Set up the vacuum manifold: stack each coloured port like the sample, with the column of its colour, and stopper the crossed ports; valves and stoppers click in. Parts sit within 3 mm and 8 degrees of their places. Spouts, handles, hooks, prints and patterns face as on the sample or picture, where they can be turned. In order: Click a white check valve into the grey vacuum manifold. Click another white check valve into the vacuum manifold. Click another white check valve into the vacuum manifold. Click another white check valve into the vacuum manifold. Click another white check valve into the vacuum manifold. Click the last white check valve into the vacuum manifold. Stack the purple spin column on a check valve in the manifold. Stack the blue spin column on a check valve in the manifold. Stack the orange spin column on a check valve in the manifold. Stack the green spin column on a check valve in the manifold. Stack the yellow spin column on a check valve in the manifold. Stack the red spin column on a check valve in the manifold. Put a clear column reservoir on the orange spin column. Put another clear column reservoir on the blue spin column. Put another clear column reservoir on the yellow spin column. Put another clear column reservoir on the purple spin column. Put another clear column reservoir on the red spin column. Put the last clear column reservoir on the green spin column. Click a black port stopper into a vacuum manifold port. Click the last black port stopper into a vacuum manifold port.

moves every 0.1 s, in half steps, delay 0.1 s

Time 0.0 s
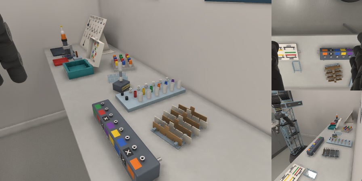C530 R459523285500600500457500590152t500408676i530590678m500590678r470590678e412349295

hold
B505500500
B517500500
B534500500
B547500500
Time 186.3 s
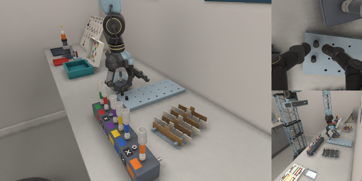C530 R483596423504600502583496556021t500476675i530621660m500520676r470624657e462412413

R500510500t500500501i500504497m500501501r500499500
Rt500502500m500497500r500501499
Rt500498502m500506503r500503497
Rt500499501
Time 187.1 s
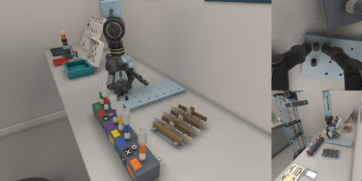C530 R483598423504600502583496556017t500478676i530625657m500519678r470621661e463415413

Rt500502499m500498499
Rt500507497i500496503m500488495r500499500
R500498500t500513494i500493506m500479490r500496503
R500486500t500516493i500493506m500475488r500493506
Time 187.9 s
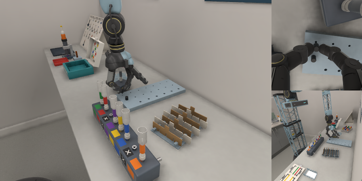C530 R483594422504600502583496556008t500483675i530614665m500514677r470613667e462410412

R530438444500496500500i500492505r500498501
R535436426500494502500i500492505
R533438415500494502500i500492505
R533440409500494502500
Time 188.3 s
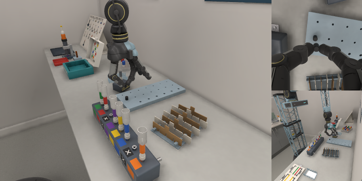C530 R489581412504600502581495558008t500483675i530605671m500514677r470605672e464399402

R529442406500492500500
R526444403500492500500
R522448402500492500500
R519450400500492502500
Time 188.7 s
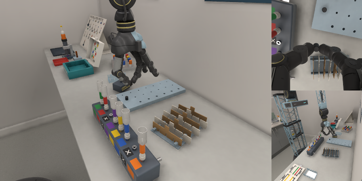C530 R495569392504600503578495563008t500483675i530599675m500514677r470603673e468387384

R517452399500492502500
R511456396500492502500e497460419
R510462393500492500500
R504472392500492500500
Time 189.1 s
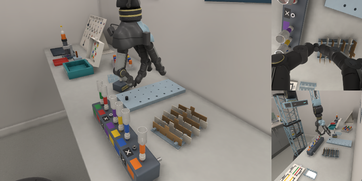C530 R499559371503600503574495567008t500483675i530599675m500514677r470603673e468378366

R501484389500492500500
R496506390500492502500
R492530397500492502500
R489564419500494500500
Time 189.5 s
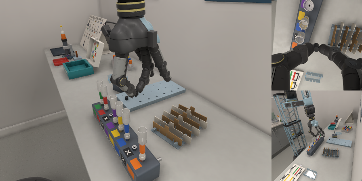C530 R499556348503600503569495572008t500483675i530599675m500514677r470603673e468375346

R489588444500494500500
R491592469498494500500
R496582484
R497562495
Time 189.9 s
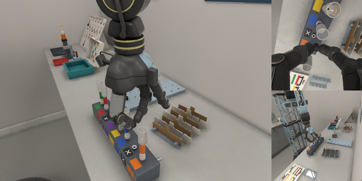C530 R497571335502600504566496575008t500483675i530599675m500514677r470603673e474389333

R499540498
R500520500500498498500
hold
R500500500500500500500
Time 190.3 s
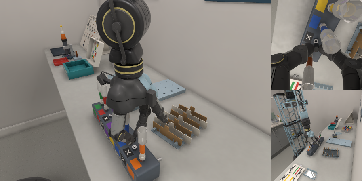C530 R497581334503600503565496576008t500483675i530599675m500514677r470603673e477398331

R500498500
hold
Rt500518492m500473486
R500508498t500522490m500467483
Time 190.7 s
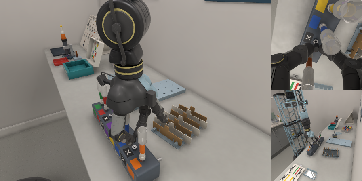C530 R497581334503600503565496576008t500483675i530599675m500514677r470603673e477398331

R500518498m500467482r500505497
R500520498
R502516500
R500514500
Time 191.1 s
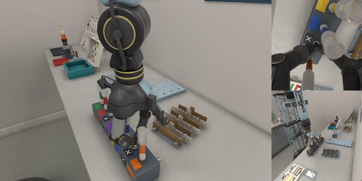C530 R497584334503600503565496576007t500483675i530599675m500513677r470606672e478400331

R500514500t500521490m500468483
R500508500
hold
hold
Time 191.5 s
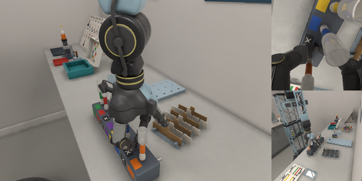C530 R497586334503600503565496576007t500483675i530599675m500513677r470608671e478403331

hold
Rt500520491m500469484
R500504500
R498512500
R498520500
